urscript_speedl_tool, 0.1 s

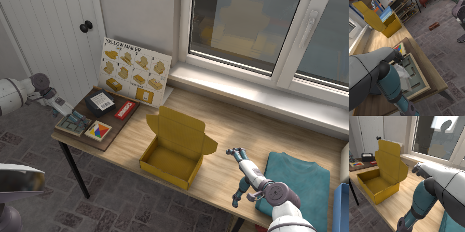R 247 964 537, -45 87 21, 0 -24 97, 119, tips 21 -45 130, 30 159 131, 5 160 132. L -512 1098 924, 1 100 7, -92 -1 38, 119, tips 21 32 141, 30 -150 140, 6 -151 141. Base. Camera 1895, 2 75 67, 100 -3 0

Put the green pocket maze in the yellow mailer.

speedl(in_tool([0.000, 0.000, 0.000, 0.00, 0.00, 0.00]), a=5) # right
rq_move(0) # right
set_thumb([0.000, 0.000, 0.000]) # right
set_index([0.000, 0.000, 0.000]) # right
set_middle([0.000, 0.000, 0.000]) # right
speedl(in_tool([-0.006, -0.013, -0.051, 0.00, 0.00, 0.00]), a=5) # left
rq_move(0) # left
set_thumb([0.000, 0.000, 0.000]) # left
set_index([0.000, 0.000, 0.000]) # left
set_middle([0.000, 0.000, 0.000]) # left
set_base([0.000, 0.000, 0.00])
